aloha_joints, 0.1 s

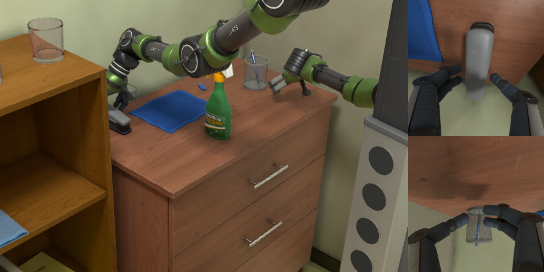R joints -1 -5 96 -53 -61 -58, 582 -296 46, 68 -6 -73, 3 100 -5, 21, tips 0 -20 129, 12 19 131, -12 19 131. L joints -3 42 39 -38 -77 -62, 755 251 56, 32 -4 -95, -17 98 -10, 50, tips 0 34 145, 12 -33 146, -12 -33 146. Torso joints 686. Camera -761 1136 994, 66 -55 -51, -63 -78 3
[-0.048, 0.742, 0.679, -0.666, -1.345, -1.090, 0.40, 0.000, 0.034, 0.145, 0.012, -0.033, 0.146, -0.012, -0.033, 0.146, -0.024, -0.082, 1.668, -0.920, -1.073, -1.009, 0.17, 0.000, -0.020, 0.129, 0.012, 0.019, 0.131, -0.012, 0.019, 0.131, 0.686]

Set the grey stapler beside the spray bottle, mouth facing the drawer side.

[-0.049, 0.747, 0.664, -0.668, -1.337, -1.083, 0.39, 0.000, 0.034, 0.145, 0.012, -0.033, 0.147, -0.012, -0.033, 0.146, -0.024, -0.081, 1.667, -0.920, -1.072, -1.009, 0.17, 0.000, -0.019, 0.129, 0.012, 0.019, 0.131, -0.012, 0.019, 0.131, 0.686]
